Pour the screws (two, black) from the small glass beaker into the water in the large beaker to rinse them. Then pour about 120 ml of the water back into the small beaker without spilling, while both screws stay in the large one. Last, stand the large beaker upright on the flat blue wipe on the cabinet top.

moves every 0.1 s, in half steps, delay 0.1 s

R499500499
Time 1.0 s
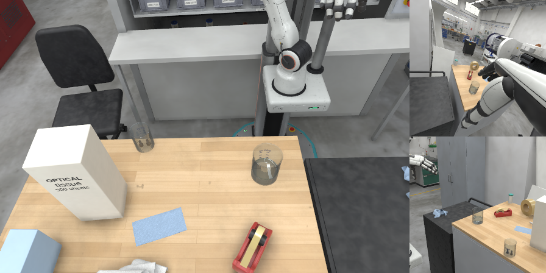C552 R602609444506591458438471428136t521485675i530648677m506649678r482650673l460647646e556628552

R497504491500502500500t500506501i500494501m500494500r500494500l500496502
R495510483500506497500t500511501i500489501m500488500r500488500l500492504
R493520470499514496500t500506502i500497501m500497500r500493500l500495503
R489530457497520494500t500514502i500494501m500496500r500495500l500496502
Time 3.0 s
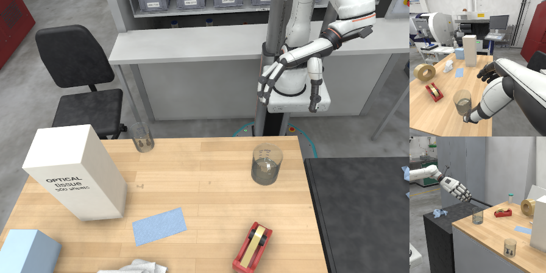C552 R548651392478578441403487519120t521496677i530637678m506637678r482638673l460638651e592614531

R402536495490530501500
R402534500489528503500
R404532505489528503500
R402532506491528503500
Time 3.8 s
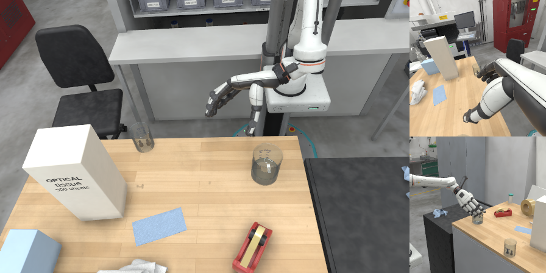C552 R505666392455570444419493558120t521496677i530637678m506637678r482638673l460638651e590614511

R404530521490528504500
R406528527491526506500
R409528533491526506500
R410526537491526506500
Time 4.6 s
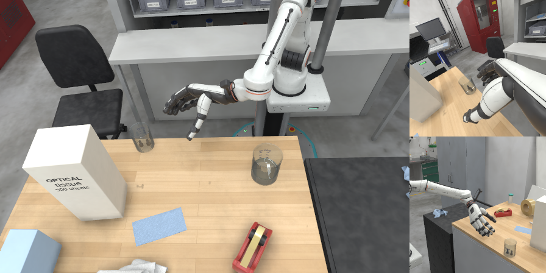C552 R465678406434561457444498583120t521496677i530637678m506637678r482638673l460638651e579617496

R427520543494522506500
R442516535494518506500
R459510524497512506500
R473506518499508504500
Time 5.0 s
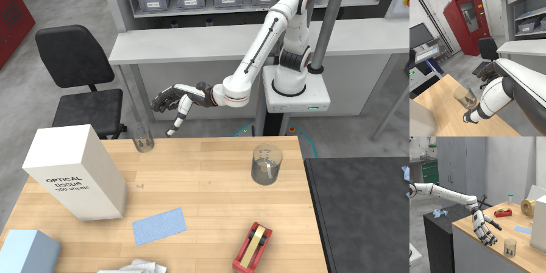C552 R450683414426557464456500590120t521496677i530637678m506637678r482638673l460638651e572620491

R486502511500506503500
R496498504
hold
hold
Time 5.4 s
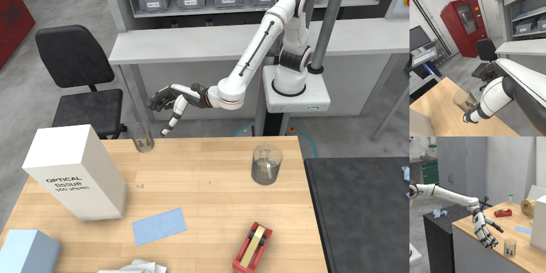C552 R447683416424556466459500591120t521496677i530637678m506637678r482638673l460638651e570621489

hold
hold
R503496503
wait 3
R494504497t500501499i500496500m500496500r500497500l500498501
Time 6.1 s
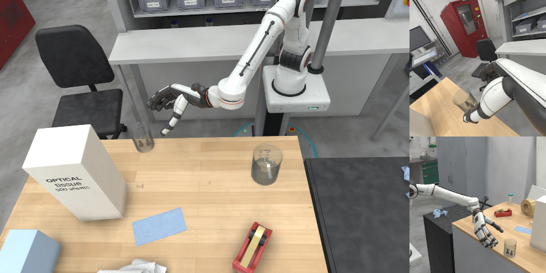C552 R447683416424556466459500591120t521496677i530637678m506637678r482638673l460638651e570621489

R485512493t500507499i500490500m500491500r500491500l501494503
R472524488t500511500i500488500m500488500r500488500l501491504
R463530485t500513500i500488500m500488500r500488500l501491503
R458536483t500505500i500498500m500499500r500494500l500493502
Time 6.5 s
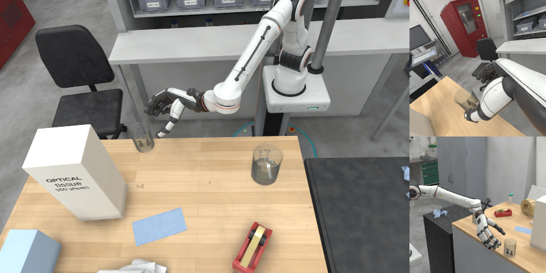C552 R441688413425556466459500591095t521507677i530623678m506624678r482625673l462627655e565625484

R454538481t500513500i500494500m500498500r500496500l499497500
R456536481t500503500i500498500m500497500l499501499
R463530485t500507500i500495500m500496500
R475518491t500497500i500501500
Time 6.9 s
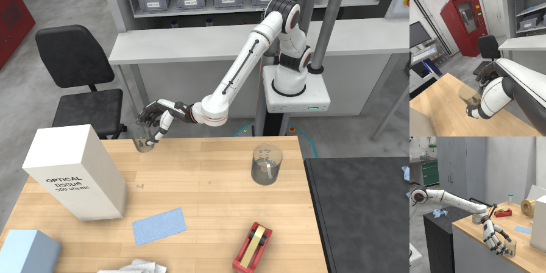C552 R431696409424556467459500591083t521515677i530619678m506621678r482621673l462619657e558631478

R484510496i500501500
R494504497
R500500500
hold
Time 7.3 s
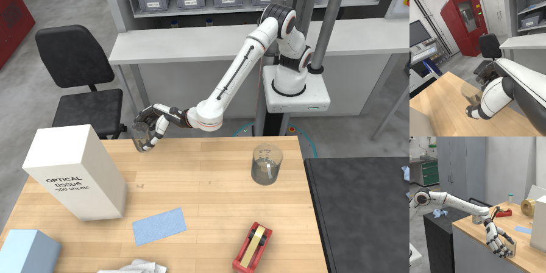C552 R429698408424556466459500591086t521513677i530620678m506621678r482621673l462618657e556633476

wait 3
Rt500505500i500495500m500495500r500495500
hold
Rt500505500i500495500m500495500r500495500
Rt500504500i500495500m500495500r500495500
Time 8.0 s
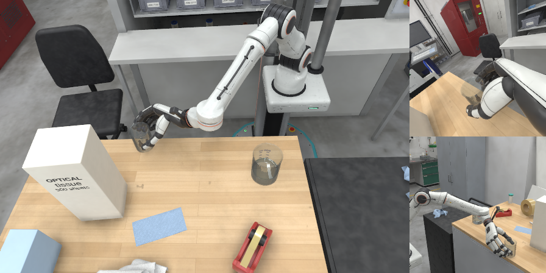C552 R429698408424556466459500591077t521517677i530615678m506616678r482617673l462618657e556633476

Rt500504500i500495500m500495500r500495500
Rt500504500i500495500m500495500r500495500l499507498
Rt500499500i500495500m499500500r500495500l499510497
Rt500504500i500498500m500499500r500495500
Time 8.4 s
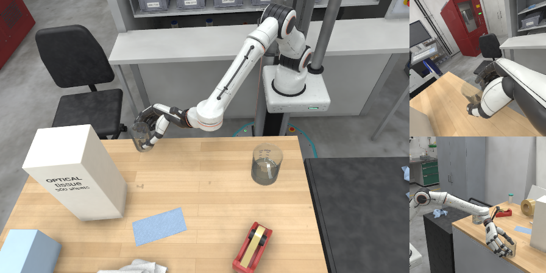C552 R429698408424556466459500591070t521520677i530610678m506612678r482610673l462620657e556633476

Rt501516498i500494499m500497499l499506498
Rt502527496i500489499m500493499
R503490503t502529495i500486498m500492498r500496499l499503499
R503478503t502529495i499483497m500490498
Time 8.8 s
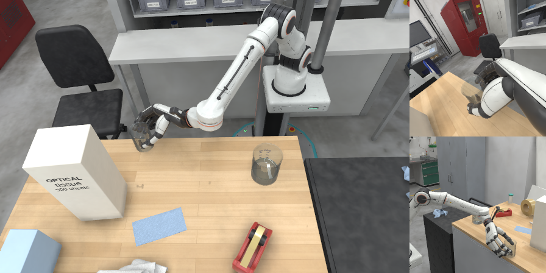C552 R429698408424556466459500591067t522523676i530610678m505612678r483607673l462623656e556633476

R507460501t501528495m501489498r500495499
R516446502499496499500
R538446499499490499500
R568454498500484500500
